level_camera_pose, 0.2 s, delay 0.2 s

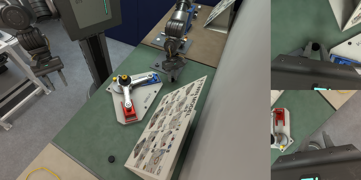R -357 506 401, 19 91 -36, -88 0 -47, 44. L 206 665 566, 12 93 -34, -94 0 -34, 27. Base. Camera 705, -2 81 59, 100 3 0
R411626350519591464412500453044 L552666391512593466406500466027 B500500500

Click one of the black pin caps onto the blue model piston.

L533653393511593466405500470000
